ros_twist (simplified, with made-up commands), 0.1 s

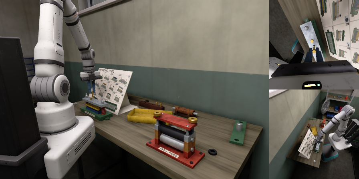R 427 16 146, 0 0 -100, 65 -76 0, 12. Base. Camera -494 -453 402, 95 20 -25, 20 -98 -5

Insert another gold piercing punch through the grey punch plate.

twist: {linear: {x: 0.000, y: 0.001, z: -0.012}, angular: {x: 0.00, y: 0.00, z: 0.00}}
gripper: {position: 0.000}
cmd_vel: {linear: {x: 0.000, y: 0.000}, angular: {z: 0.00}}
